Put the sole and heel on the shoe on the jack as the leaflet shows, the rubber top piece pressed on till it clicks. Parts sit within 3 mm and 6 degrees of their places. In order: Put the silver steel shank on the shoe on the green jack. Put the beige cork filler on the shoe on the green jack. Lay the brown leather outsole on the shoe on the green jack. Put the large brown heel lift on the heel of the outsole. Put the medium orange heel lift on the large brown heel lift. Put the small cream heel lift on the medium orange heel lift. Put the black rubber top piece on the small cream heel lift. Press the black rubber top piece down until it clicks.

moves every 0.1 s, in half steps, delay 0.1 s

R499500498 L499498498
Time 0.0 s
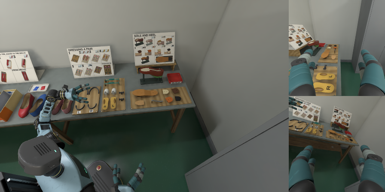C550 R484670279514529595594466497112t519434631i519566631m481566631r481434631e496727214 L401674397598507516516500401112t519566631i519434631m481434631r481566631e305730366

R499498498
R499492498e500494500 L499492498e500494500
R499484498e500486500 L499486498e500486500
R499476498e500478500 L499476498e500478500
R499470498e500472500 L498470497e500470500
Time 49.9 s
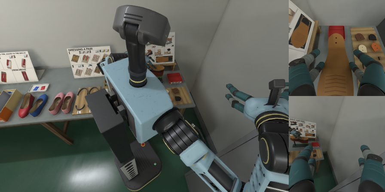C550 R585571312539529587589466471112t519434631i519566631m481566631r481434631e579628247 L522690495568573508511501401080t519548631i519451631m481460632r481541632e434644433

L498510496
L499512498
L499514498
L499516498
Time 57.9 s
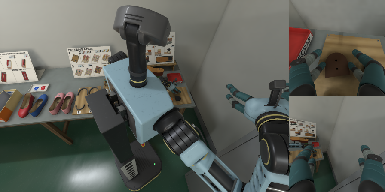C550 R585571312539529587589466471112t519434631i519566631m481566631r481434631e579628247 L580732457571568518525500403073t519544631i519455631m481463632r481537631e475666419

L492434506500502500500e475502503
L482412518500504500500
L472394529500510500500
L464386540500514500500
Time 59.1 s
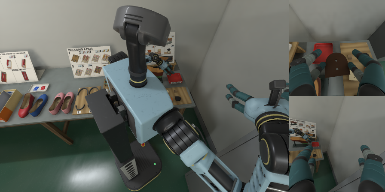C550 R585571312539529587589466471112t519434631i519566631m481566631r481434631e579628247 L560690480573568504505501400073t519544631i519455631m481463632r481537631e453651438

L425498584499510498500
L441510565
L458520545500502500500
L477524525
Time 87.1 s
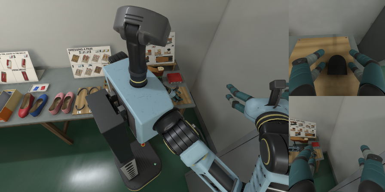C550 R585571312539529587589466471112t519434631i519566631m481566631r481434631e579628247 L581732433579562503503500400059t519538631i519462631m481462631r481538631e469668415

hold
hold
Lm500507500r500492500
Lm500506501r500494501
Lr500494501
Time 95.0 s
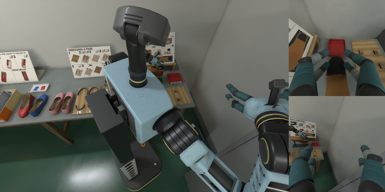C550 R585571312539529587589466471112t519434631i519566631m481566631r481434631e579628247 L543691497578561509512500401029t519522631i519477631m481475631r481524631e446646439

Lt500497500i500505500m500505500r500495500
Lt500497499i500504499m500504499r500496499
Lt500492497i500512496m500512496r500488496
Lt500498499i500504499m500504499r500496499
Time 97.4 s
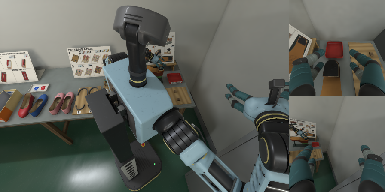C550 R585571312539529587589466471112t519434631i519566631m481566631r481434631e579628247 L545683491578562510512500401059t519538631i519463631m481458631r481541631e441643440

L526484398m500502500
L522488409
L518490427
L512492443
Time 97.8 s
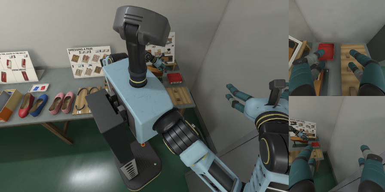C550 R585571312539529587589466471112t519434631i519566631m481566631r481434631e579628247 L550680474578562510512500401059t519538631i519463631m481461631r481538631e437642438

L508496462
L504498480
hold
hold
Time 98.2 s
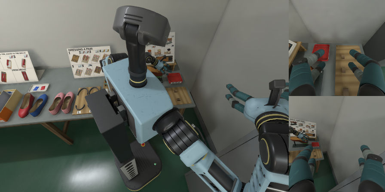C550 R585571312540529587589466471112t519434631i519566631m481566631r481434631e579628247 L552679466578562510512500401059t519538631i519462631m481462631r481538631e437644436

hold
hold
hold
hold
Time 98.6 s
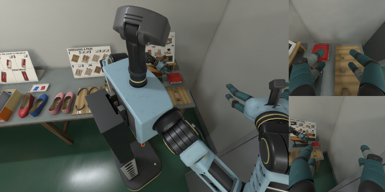C550 R585571312539529587589466471112t519434631i519566631m481566631r481434631e579628247 L552679466578562509512500401059t519538631i519462631m481462631r481538631e437644436

hold
hold
hold
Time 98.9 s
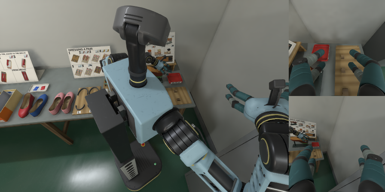C550 R585571312539529587589466471112t519434631i519566631m481566631r481434631e579628247 L552679466578562509512500401059t519538631i519462631m481462631r481538631e437644436

hold
hold
hold
hold
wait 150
done
